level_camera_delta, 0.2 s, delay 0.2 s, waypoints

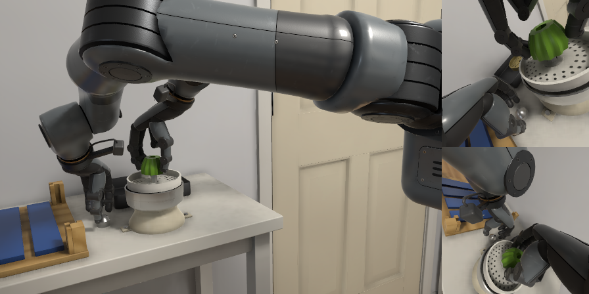R -146 215 811, 0 100 1, -83 0 56, 42, tips 17 18 123, 26 76 125, 6 76 124, -14 43 56. L -259 310 806, 1 100 0, 5 0 -100, 37, tips 17 -20 123, 26 -73 124, 6 -74 124, -15 -74 121. Base. Camera 344, -1 22 97, 100 4 0

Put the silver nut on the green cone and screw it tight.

R500505500500500500485t502518496i499492498m500492498r500500500 L500506500500500500499t500501500i500500500m500500500r500500500 B500500499
